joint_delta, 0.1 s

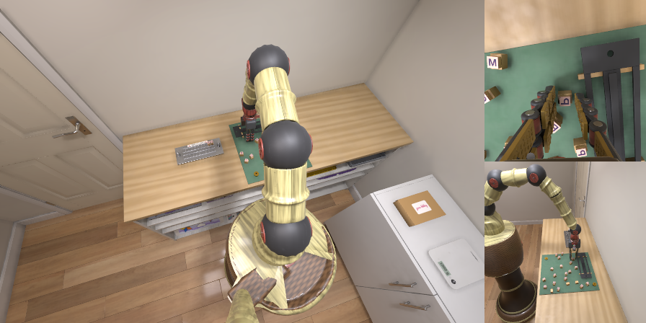R joints 31 42 30 80 -1 29 -92, 553 -318 48, -1 0 -100, 88 -48 -1, 28. Torso joints 402. Base. Camera 31 146 1016, 38 -30 -88, -62 -79 0

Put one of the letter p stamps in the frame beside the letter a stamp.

R500505504498499489501489 B500500500
